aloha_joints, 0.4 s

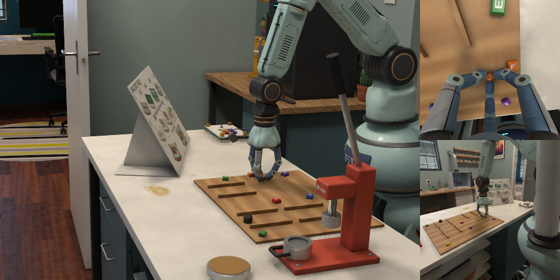R joints -4 33 121 -2 19 137, 390 27 24, -1 0 -100, -67 -75 1, 15, tips 0 -16 147, 13 8 146, -14 8 147. Torso joints 285. Base. Camera 1094 1587 590, -32 -91 -26, -95 32 2
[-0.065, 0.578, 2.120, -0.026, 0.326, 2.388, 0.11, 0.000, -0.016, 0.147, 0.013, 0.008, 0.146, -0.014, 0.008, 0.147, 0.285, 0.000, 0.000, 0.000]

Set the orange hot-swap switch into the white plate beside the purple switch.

[-0.030, 0.490, 2.143, -0.010, 0.389, 2.355, 0.00, 0.000, -0.013, 0.146, 0.009, 0.006, 0.144, -0.010, 0.006, 0.145, 0.285, 0.000, 0.000, 0.000]
